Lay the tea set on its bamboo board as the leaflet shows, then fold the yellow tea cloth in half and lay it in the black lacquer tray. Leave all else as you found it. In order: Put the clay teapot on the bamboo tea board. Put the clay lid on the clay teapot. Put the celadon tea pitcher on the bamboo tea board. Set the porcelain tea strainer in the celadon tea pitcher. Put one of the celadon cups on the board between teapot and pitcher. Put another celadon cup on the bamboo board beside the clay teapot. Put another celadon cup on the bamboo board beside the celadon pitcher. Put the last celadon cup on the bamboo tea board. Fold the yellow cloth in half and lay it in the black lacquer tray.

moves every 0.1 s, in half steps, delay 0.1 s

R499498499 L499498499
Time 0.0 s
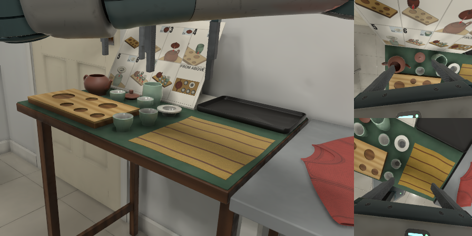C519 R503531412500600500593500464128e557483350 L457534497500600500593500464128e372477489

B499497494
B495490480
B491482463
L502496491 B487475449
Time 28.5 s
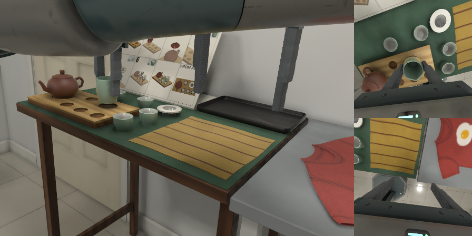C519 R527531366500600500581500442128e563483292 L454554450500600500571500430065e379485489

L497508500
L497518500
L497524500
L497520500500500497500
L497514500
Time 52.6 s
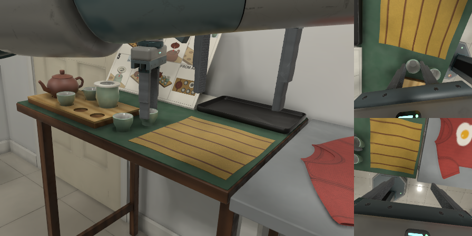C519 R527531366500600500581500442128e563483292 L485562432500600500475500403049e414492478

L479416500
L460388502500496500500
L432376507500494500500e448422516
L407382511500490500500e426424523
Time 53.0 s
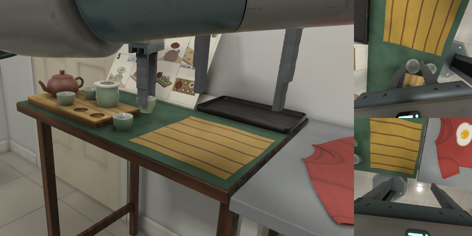C519 R527531366500600500581500442128e563483292 L483551432500600500476500403049e411485479

L385398512499488501500e404436530
L368420513499486501500e388452532
L355448515499484501500e379470531
L352480516499484501500e371488530
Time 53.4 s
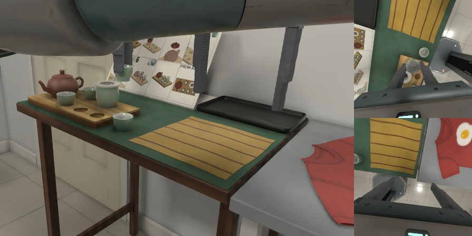C519 R527531366500600500581500442128e563483292 L465533434501600501482501402049e396473483

L368532513499486501500e387522528
L394580510499488504500
L431610505
L463612502
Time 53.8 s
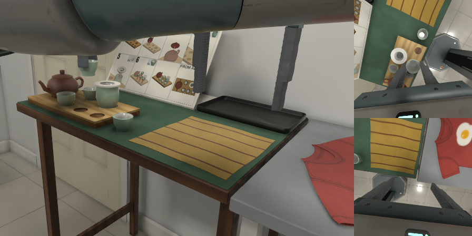C519 R526531366500600500581500442128e563483292 L443535437501600500491501400049e376475489

L484588499500500500500
L494560497
L496532499
L497514500
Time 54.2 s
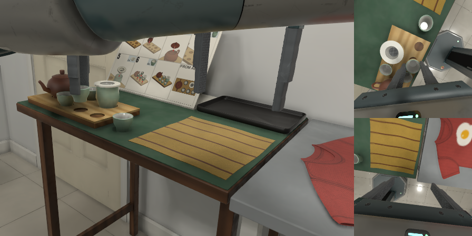C519 R527531366500600500581500442128e563483292 L439552437500600500492500400049e373487491

hold
hold
L499500499
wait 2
L497508500
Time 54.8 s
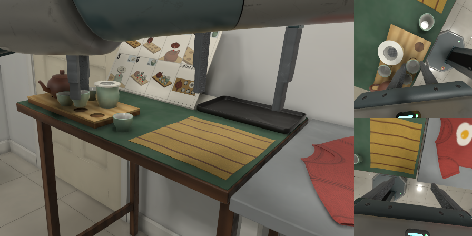C519 R527531366500600500581500442128e563483292 L439554437500600500492500400049e373487491

L497518500
L497524500
L499522499
L499514499
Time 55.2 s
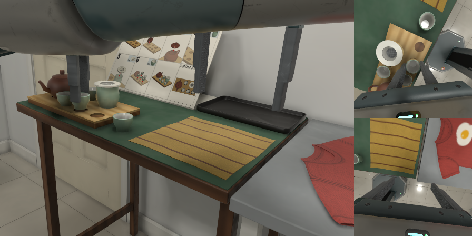C519 R527531366500600500581500442128e563483292 L439556437500600500492500400049e373489491

L499508499
hold
hold
L497500500500500500512
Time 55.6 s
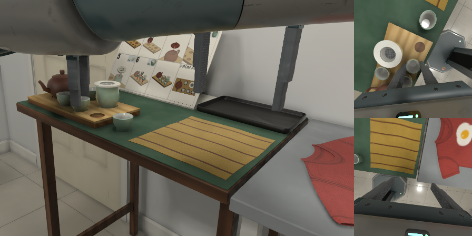C519 R527531366500600500581500442128e563483292 L439558437500600500492500400049e373491491

hold
L497496500
L499474499
L499446499
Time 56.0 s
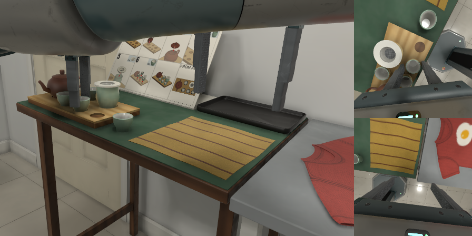C519 R527531366500600500581500442128e563483292 L439558437500600500492500400061e373491491

L500404497
L508382494500504500506
L544408472500522500500
L585462447500542500500e609470477
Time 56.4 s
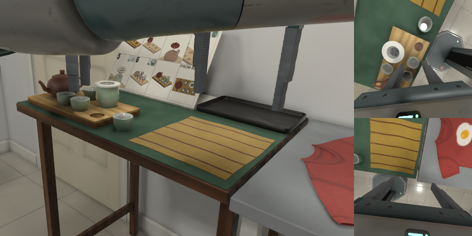C519 R527531366500600500581500442128e563483292 L440545437500600500492500400067e374482490

L619512429500556500500
L632540422500562500500
L622554426500558500500
L601558438501550499500
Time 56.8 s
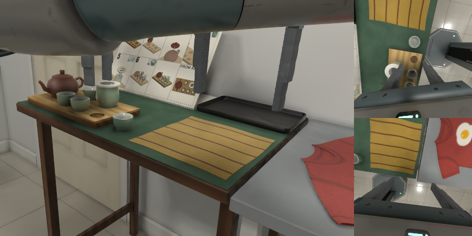C519 R527531366500600500581500442128e563483292 L457543427499600500464500407067e395480485

L566554459500532497500
L533546478
L509532492500506497500
L501516499
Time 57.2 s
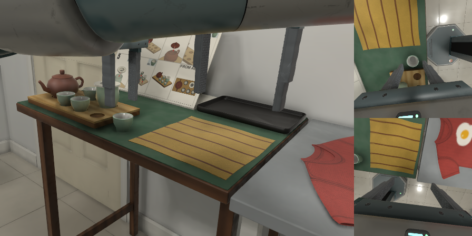C519 R527531366500600500581500442128e563483292 L470552419499600500444500417067e411486479

hold
hold
hold
hold
